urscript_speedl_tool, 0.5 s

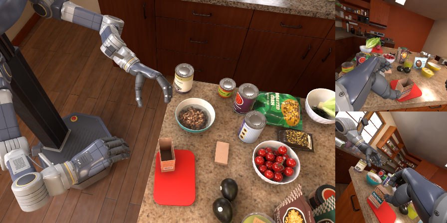R -144 691 328, 52 77 38, 62 -64 45, 30, tips 16 24 124, 21 69 126, 4 69 125, -12 70 122, -27 72 109. L -44 691 508, 16 56 -82, -96 27 -1, 74, tips 15 -2 124, 21 -91 125, 4 -91 125, -13 -92 122, -28 -92 108. Camera 885, 0 83 56, 100 0 0

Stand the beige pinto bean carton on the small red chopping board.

halt
